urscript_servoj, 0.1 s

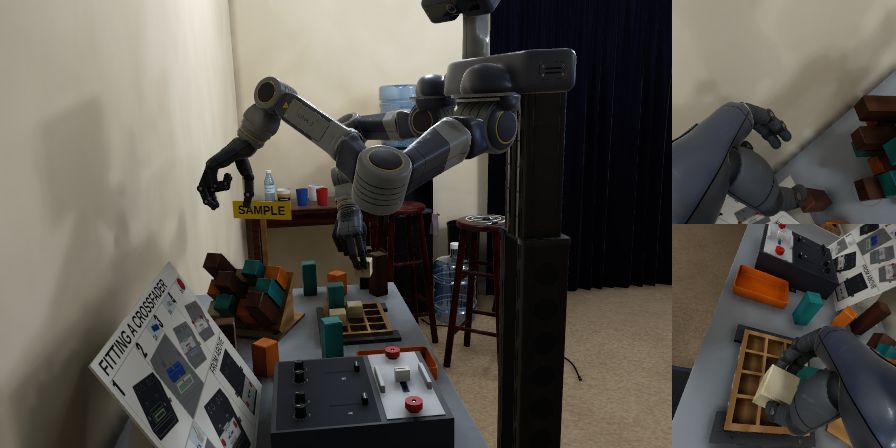R joints 45 82 -118 116 83 -32 -1, 307 -30 983, -20 5 -98, 29 96 -1, 32, tips 15 23 124, 23 70 125, 6 70 125, -10 43 56, -22 41 51. L joints 33 78 -60 85 53 -87 31, 601 151 1182, 0 1 -100, -99 15 0, 52, tips 15 -13 124, 24 -81 125, 6 -80 125, -10 -40 67, -21 -39 59. Torso joints 696. Base. Camera 465 1320 1378, -7 -97 -21, -100 8 -4
servoj([0.7806, 1.4372, -2.0586, 2.0217, 1.4550, -0.5573, -0.0215]) # right
rq_move(170) # right
set_thumb([0.015, 0.023, 0.124]) # right
set_index([0.023, 0.070, 0.125]) # right
set_middle([0.006, 0.070, 0.125]) # right
set_ring([-0.010, 0.043, 0.056]) # right
set_little([-0.022, 0.041, 0.051]) # right
servoj([0.5696, 1.3651, -1.0493, 1.4847, 0.9188, -1.5200, 0.5487]) # left
rq_move(117) # left
set_thumb([0.015, -0.013, 0.124]) # left
set_index([0.024, -0.081, 0.125]) # left
set_middle([0.006, -0.080, 0.125]) # left
set_ring([-0.010, -0.040, 0.067]) # left
set_little([-0.021, -0.039, 0.059]) # left
set_torso([0.696])
set_base([0.000, 0.000, 0.0000])

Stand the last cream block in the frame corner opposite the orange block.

servoj([0.5636, 1.3780, -2.0237, 1.9240, 1.4381, -0.5761, -0.0060]) # right
rq_move(209) # right
set_thumb([0.018, 0.053, 0.114]) # right
set_index([0.022, 0.056, 0.121]) # right
set_middle([0.006, 0.055, 0.119]) # right
set_ring([-0.010, 0.042, 0.056]) # right
set_little([-0.021, 0.041, 0.051]) # right
servoj([0.5702, 1.3637, -1.0498, 1.4865, 0.9180, -1.5195, 0.5496]) # left
set_index([0.024, -0.080, 0.126]) # left
set_torso([0.697])
set_base([0.000, 0.000, -0.0002])
